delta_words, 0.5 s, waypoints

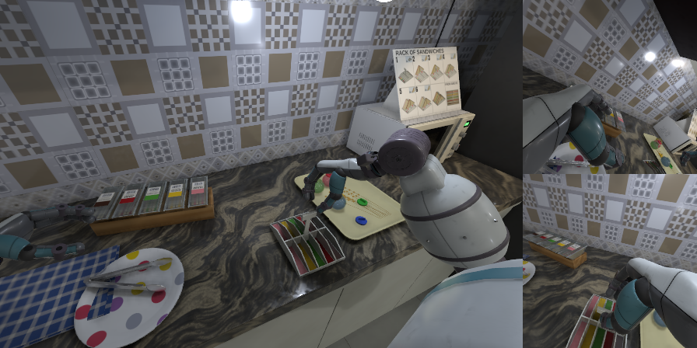R 153 407 451, -36 92 -15, -38 0 92, 37, tips 22 29 153, 30 85 154, 6 89 154. L -401 367 311, 88 30 37, 39 0 -92, 81, tips 21 -7 153, 30 -109 155, 6 -109 154. Base. Head -34 35. Camera 596, 0 57 82, 100 0 0

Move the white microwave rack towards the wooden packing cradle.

R left 2 down 9 tipaway 0 open 7t500496501i500504501m500501500 L right 0 open 1t500501500i500500500m500500500 B500500500
